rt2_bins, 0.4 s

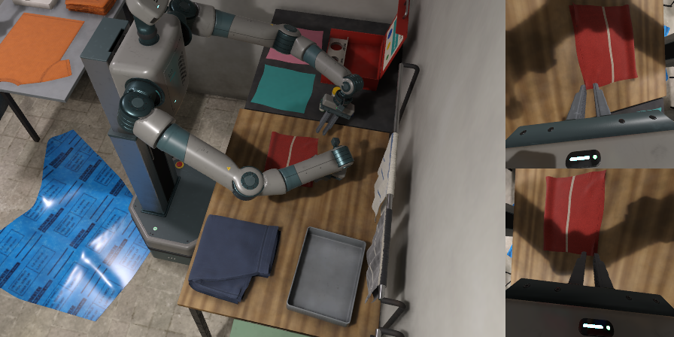R 672 -107 874, -32 20 -93, 95 1 -33, 18. L 668 128 875, -32 -21 -92, -94 -1 33, 18. Base. Camera 693 -1094 2436, -14 52 -84, 97 23 -2

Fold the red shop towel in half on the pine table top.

0 129 128 130 128 127 128 219 128 128 129 128 127 128 219 128 128 128
